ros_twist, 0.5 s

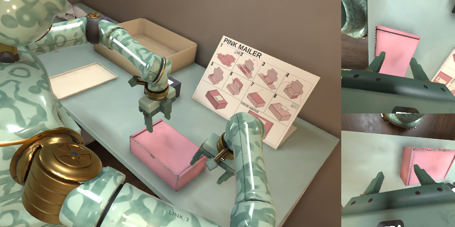R 474 -235 112, -6 31 -95, -39 87 30, 82. L 462 -16 140, 16 3 -99, 98 12 16, 68. Base. Camera 9 -545 733, 54 57 -62, 78 -62 10

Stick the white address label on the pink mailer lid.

right_twist: {linear: {x: 0.022, y: 0.001, z: 0.021}, angular: {x: -0.05, y: -0.17, z: 0.69}}
right_gripper: {position: 0.069}
left_twist: {linear: {x: 0.040, y: 0.167, z: 0.002}, angular: {x: 0.10, y: -0.70, z: 0.02}}
left_gripper: {position: 0.061}
cmd_vel: {linear: {x: 0.000, y: 0.000}, angular: {z: 0.000}}
